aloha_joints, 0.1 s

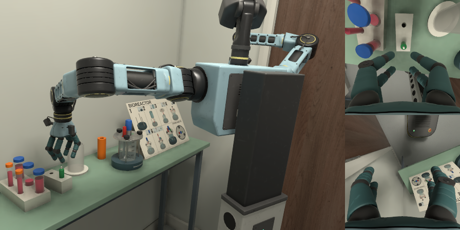R joints -2 125 24 115 -50 91 124, 366 -300 411, 0 0 -100, 0 100 0, 112, tips 19 -66 131, 19 66 131, -19 66 131, -19 -66 131. L joints 66 107 -85 104 -88 71 -59, 313 546 144, 0 0 -100, 55 -84 0, 31, tips 19 24 130, 19 -23 131, -19 -23 131, -19 23 131. Torso joints 772. Base. Camera -627 680 546, 82 -51 -24, -51 -86 8
[1.160, 1.859, -1.488, 1.823, -1.533, 1.237, -1.028, 0.28, 0.019, 0.024, 0.130, 0.019, -0.023, 0.131, -0.019, -0.023, 0.131, -0.019, 0.023, 0.131, -0.033, 2.182, 0.414, 2.016, -0.866, 1.594, 2.168, 1.00, 0.019, -0.066, 0.131, 0.019, 0.066, 0.131, -0.019, 0.066, 0.131, -0.019, -0.066, 0.131, 0.772, 0.000, 0.000, 0.000]

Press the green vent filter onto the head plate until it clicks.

[1.154, 1.851, -1.490, 1.824, -1.536, 1.231, -0.950, 0.27, 0.019, 0.024, 0.130, 0.019, -0.023, 0.131, -0.019, -0.023, 0.131, -0.019, 0.023, 0.131, -0.034, 2.182, 0.414, 2.015, -0.866, 1.594, 2.168, 1.00, 0.019, -0.066, 0.131, 0.019, 0.066, 0.131, -0.019, 0.066, 0.131, -0.019, -0.066, 0.131, 0.772, 0.000, 0.000, 0.000]
